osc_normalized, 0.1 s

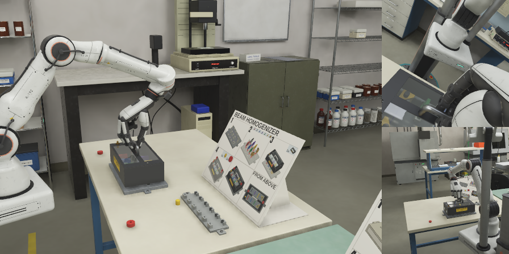R 528 -66 138, -1 -3 -100, -95 32 0, 1, tips 21 54 176, 33 76 179, 8 77 177, -14 61 79, -31 60 72. Camera -135 -1315 625, 58 76 -29, 80 -60 0

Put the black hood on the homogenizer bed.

[0.000, 0.000, -0.018, 0.000, 0.000, 0.000, 1.00, 0.000, 0.000, 0.000, 0.000, 0.000, 0.000, 0.000, 0.000, 0.000, 0.000, 0.000, 0.000, 0.000, 0.000, 0.000]
